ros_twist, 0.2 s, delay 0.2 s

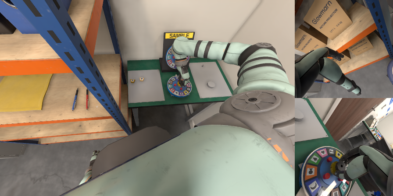R 348 -393 376, 0 0 -100, -100 3 0, 20, tips 13 23 104, 20 56 105, 5 55 105. L 178 243 81, -1 0 -100, -100 0 1, 81, tips 13 10 103, 18 -89 104, 3 -90 105. Base. Camera 102 -30 903, 39 -22 -89, -42 -91 4

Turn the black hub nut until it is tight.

right_twist: {linear: {x: 0.000, y: -0.003, z: -0.001}, angular: {x: 0.03, y: 0.00, z: -2.19}}
right_gripper: {position: 0.006}
right_thumb: {thumb_x: 0.000, thumb_y: 0.000, thumb_z: 0.000}
right_index: {index_x: 0.000, index_y: 0.000, index_z: 0.000}
right_middle: {middle_x: 0.000, middle_y: 0.000, middle_z: 0.000}
left_twist: {linear: {x: 0.000, y: 0.000, z: 0.000}, angular: {x: 0.00, y: 0.00, z: 0.00}}
left_gripper: {position: 0.081}
left_thumb: {thumb_x: 0.000, thumb_y: 0.000, thumb_z: 0.000}
left_index: {index_x: 0.000, index_y: 0.000, index_z: 0.000}
left_middle: {middle_x: 0.000, middle_y: 0.000, middle_z: 0.000}
cmd_vel: {linear: {x: 0.000, y: 0.000}, angular: {z: 0.00}}
